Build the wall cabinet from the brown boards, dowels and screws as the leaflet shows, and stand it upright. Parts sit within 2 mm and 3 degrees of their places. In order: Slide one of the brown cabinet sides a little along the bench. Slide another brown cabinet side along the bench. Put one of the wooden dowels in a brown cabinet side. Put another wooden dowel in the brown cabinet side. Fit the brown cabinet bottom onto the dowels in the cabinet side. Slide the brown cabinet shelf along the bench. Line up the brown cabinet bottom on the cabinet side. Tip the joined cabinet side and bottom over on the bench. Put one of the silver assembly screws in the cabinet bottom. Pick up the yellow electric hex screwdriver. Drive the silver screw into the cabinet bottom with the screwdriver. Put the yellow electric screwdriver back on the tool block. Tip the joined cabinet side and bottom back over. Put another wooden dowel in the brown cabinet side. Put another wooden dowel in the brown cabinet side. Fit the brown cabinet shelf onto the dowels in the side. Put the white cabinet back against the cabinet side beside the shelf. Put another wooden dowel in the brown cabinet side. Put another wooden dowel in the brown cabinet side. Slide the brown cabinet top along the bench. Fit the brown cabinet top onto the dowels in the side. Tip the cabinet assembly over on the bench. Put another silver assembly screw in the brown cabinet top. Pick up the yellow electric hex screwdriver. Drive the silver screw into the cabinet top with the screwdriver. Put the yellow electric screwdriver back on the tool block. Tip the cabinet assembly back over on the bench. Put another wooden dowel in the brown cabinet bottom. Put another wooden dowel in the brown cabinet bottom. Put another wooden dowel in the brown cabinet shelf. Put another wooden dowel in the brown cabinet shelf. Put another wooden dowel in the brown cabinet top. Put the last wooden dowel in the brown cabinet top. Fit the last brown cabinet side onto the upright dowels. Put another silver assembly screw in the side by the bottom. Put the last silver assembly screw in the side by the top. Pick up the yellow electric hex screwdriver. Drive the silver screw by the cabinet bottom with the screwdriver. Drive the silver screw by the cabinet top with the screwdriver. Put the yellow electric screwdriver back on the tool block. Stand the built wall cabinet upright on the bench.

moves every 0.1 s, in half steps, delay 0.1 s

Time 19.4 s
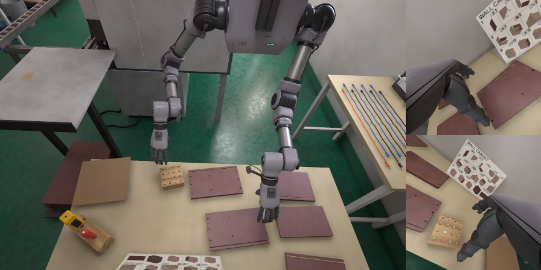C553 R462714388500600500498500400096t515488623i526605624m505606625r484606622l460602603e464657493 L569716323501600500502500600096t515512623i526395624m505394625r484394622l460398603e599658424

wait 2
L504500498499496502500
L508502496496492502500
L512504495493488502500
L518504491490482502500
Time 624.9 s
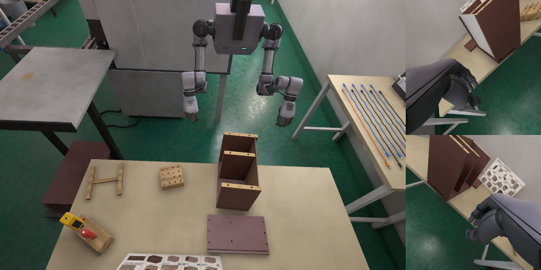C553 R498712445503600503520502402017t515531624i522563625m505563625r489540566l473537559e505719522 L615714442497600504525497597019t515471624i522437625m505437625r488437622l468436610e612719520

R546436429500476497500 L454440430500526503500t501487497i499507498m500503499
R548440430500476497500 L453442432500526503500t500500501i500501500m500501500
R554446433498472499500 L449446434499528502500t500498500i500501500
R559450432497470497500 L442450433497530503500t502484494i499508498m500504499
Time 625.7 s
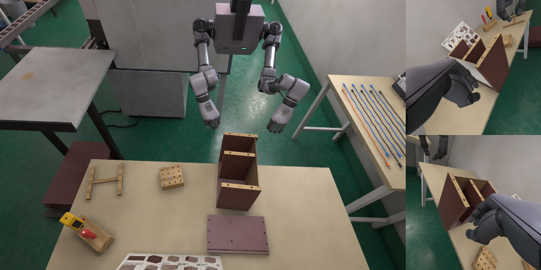C553 R524692415504600502560499420017t515531624i522563625m505563625r489540566l473537559e515689497 L591693414496600505565499576014t515467625i522438626m505438625r488437622l468436610e602688495

R576490456494464500500 L427484457494536500500
R574496465493466502500 L426490464493536499500
R560500475493472502500 L428496474492534501500
R548502483494478500500 L430498481492534501500
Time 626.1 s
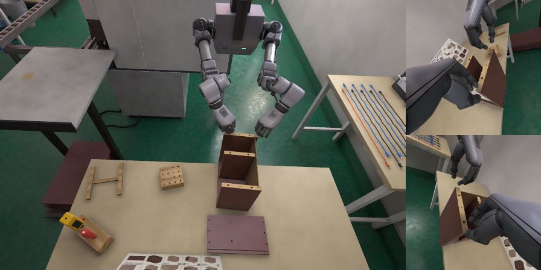C553 R539690407502600499578498438017t515531624i522563625m505563625r489540566l473537559e520677493 L575690406497600502583502556016t515469624i522437626m505438625r488437622l468436610e597674490

R523502491496488499500 L442500485494528500500
L458500491494520500500
L477502496497512500500
hold
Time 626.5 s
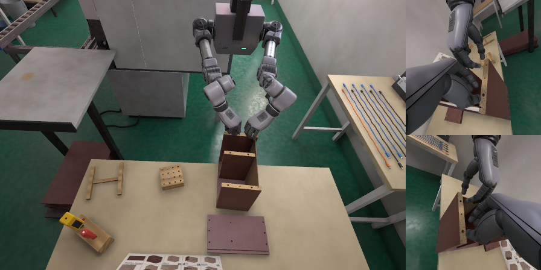C553 R542690406503600498582496442017t515531624i522563625m505563625r489540566l473537559e521675492 L565690404497600499591503542016t515469624i522437626m505438625r488437622l468436610e594665489

hold
hold
L500500500
hold
hold
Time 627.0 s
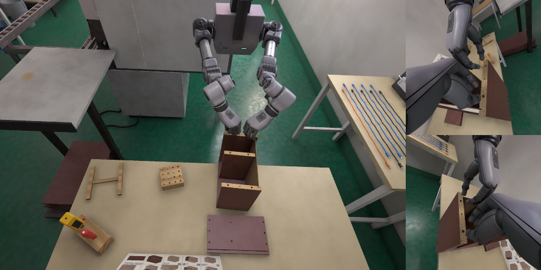C553 R542690406503600498581496442017t515531624i522563625m505563625r489540566l473537559e521675492 L565690404497600499591503542016t515469624i522437626m505438625r488437622l468436610e594665489

hold
hold
L497500500
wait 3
R501510498 L503508500
R501518498 L503518500
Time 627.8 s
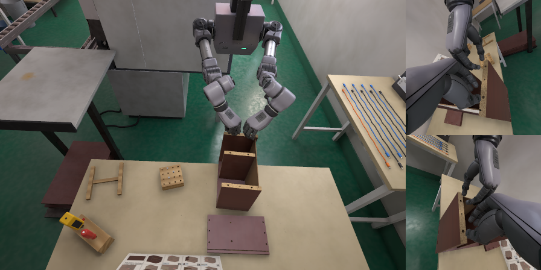C553 R542690406503600498581496442017t515531624i522563625m505563625r489540566l473537559e521675492 L565690404497600499591503542016t515469624i522437626m505438625r488437622l468436610e594666489

R502522501 L503522500
R502520501 L501520498
R500518500 L500518500
R499518502 L500518503
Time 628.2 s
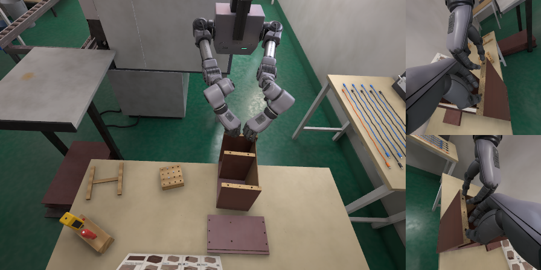C553 R542695406503600498581496442017t515531624i522563625m505563625r489540566l473537559e521677493 L565695404497600499591503542016t515469624i522437626m505438625r488437622l468436610e594668489

R497520503 L500520503
R499528507t499500501 L500528506
R499536510 L499536510
R499544510t499499501 L501544511
